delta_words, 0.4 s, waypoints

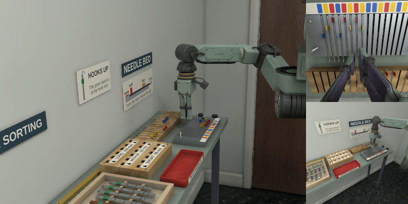R 121 457 1380, 0 100 -1, -39 0 -92, 8. Base. Camera 523, -1 28 96, 100 3 0

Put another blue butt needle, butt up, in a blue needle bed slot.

R left 80 down 3 away 56 tipaway 0 open 1 B500500500
